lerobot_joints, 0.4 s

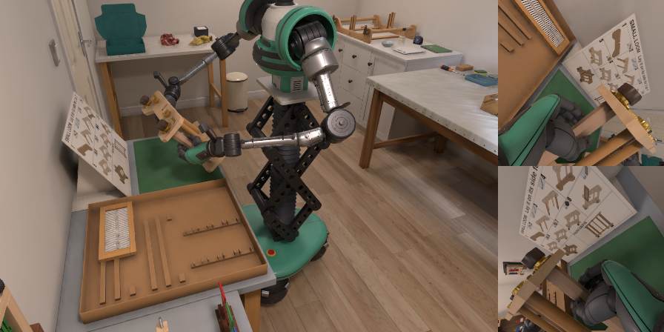R joints 31 51 -56 91 131 -31 36, 472 -73 163, -12 99 2, 78 10 -61, 18, tips 16 32 124, 21 65 126, 4 64 126, -13 65 121, -28 63 109. L joints -12 43 -4 107 96 -40 57, 438 177 169, 15 -99 -3, -77 -14 63, 19, tips 16 -30 124, 22 -63 125, 4 -63 125, -13 -65 121, -27 -62 109. Torso joints 363. Base. Camera 565 1252 750, -27 -80 -54, -95 32 0
{"right_j1.pos": 30.9, "right_j2.pos": 50.8, "right_j3.pos": -55.8, "right_j4.pos": 91.1, "right_j5.pos": 130.6, "right_j6.pos": -31.0, "right_j7.pos": 36.1, "right_grip.pos": 18, "right_thumb_x.pos": 16.4, "right_thumb_y.pos": 31.7, "right_thumb_z.pos": 123.8, "right_index_x.pos": 21.0, "right_index_y.pos": 64.9, "right_index_z.pos": 125.5, "right_middle_x.pos": 4.0, "right_middle_y.pos": 64.1, "right_middle_z.pos": 125.5, "right_ring_x.pos": -12.5, "right_ring_y.pos": 65.4, "right_ring_z.pos": 121.3, "right_little_x.pos": -27.8, "right_little_y.pos": 63.0, "right_little_z.pos": 108.7, "left_j1.pos": -11.8, "left_j2.pos": 42.6, "left_j3.pos": -4.2, "left_j4.pos": 107.0, "left_j5.pos": 96.3, "left_j6.pos": -40.2, "left_j7.pos": 56.7, "left_grip.pos": 19, "left_thumb_x.pos": 16.1, "left_thumb_y.pos": -29.7, "left_thumb_z.pos": 123.9, "left_index_x.pos": 22.2, "left_index_y.pos": -63.2, "left_index_z.pos": 125.4, "left_middle_x.pos": 4.4, "left_middle_y.pos": -63.5, "left_middle_z.pos": 124.7, "left_ring_x.pos": -12.6, "left_ring_y.pos": -64.9, "left_ring_z.pos": 121.0, "left_little_x.pos": -26.9, "left_little_y.pos": -62.0, "left_little_z.pos": 109.0, "t1.pos": 363.2, "forward.pos": 0.0, "left.pos": 0.0, "turn_left.pos": 0.0}

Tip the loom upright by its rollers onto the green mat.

{"right_j1.pos": 42.8, "right_j2.pos": 56.0, "right_j3.pos": -69.4, "right_j4.pos": 94.7, "right_j5.pos": 118.8, "right_j6.pos": -26.8, "right_j7.pos": 63.4, "right_grip.pos": 3, "right_thumb_x.pos": 19.0, "right_thumb_y.pos": 64.3, "right_thumb_z.pos": 109.5, "right_index_x.pos": 20.1, "right_index_y.pos": 45.3, "right_index_z.pos": 118.0, "right_middle_x.pos": 4.8, "right_middle_y.pos": 54.0, "right_middle_z.pos": 121.4, "right_ring_x.pos": -12.4, "right_ring_y.pos": 61.3, "right_ring_z.pos": 120.0, "right_little_x.pos": -26.6, "right_little_y.pos": 60.8, "right_little_z.pos": 108.4, "left_j1.pos": -5.5, "left_j2.pos": 48.3, "left_j3.pos": -11.8, "left_j4.pos": 109.0, "left_j5.pos": 82.6, "left_j6.pos": -41.3, "left_j7.pos": 83.6, "left_grip.pos": 4, "left_thumb_x.pos": 20.2, "left_thumb_y.pos": -62.3, "left_thumb_z.pos": 110.0, "left_index_x.pos": 20.5, "left_index_y.pos": -44.5, "left_index_z.pos": 118.3, "left_middle_x.pos": 4.6, "left_middle_y.pos": -55.3, "left_middle_z.pos": 121.1, "left_ring_x.pos": -12.2, "left_ring_y.pos": -61.0, "left_ring_z.pos": 119.8, "left_little_x.pos": -26.0, "left_little_y.pos": -60.1, "left_little_z.pos": 108.7, "t1.pos": 363.6, "forward.pos": 0.0, "left.pos": 0.0, "turn_left.pos": 0.0}
